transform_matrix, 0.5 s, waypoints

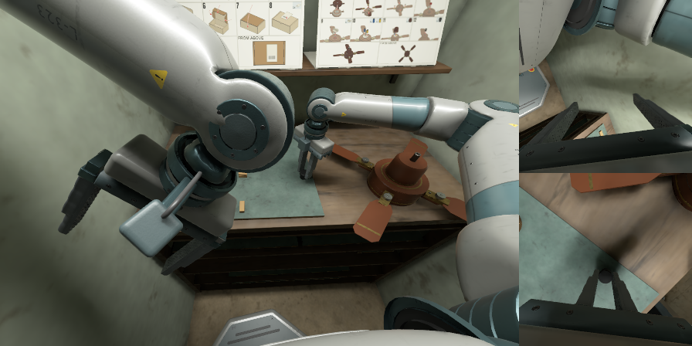R 571 -273 51, -1 0 -100, -94 -35 1, 30. L 276 147 290, 2 71 -70, 30 67 68, 128. Base. Camera 134 -17 554, 67 -13 -73, -19 -98 0
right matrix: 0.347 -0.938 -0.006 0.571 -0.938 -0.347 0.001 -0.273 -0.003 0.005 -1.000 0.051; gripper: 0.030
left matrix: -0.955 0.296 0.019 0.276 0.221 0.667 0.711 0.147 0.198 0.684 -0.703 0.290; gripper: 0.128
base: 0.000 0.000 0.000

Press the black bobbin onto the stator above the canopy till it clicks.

right matrix: 0.347 -0.938 -0.006 0.570 -0.938 -0.347 0.001 -0.273 -0.003 0.005 -1.000 0.058; gripper: 0.001
left matrix: -0.955 0.296 0.020 0.276 0.221 0.667 0.711 0.147 0.197 0.684 -0.703 0.290
